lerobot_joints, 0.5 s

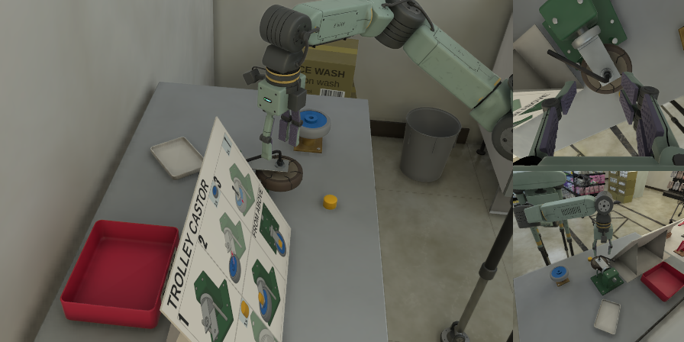R joints 28 116 -82 81 -64 101 87, 738 160 985, -1 1 -100, -49 -87 -1, 61. Torso joints 563. Base. Camera 657 1069 1653, 10 -77 -63, -99 -16 3
{"j1.pos": 28.2, "j2.pos": 116.3, "j3.pos": -81.7, "j4.pos": 81.4, "j5.pos": -64.2, "j6.pos": 100.9, "j7.pos": 87.0, "grip.pos": 51, "t1.pos": 563.4, "forward.pos": 0.0, "left.pos": 0.0, "turn_left.pos": 0.0}

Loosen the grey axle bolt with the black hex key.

{"j1.pos": 28.4, "j2.pos": 117.9, "j3.pos": -83.1, "j4.pos": 81.7, "j5.pos": -62.6, "j6.pos": 99.6, "j7.pos": 150.8, "grip.pos": 51, "t1.pos": 562.4, "forward.pos": 0.0, "left.pos": -0.1, "turn_left.pos": 0.0}
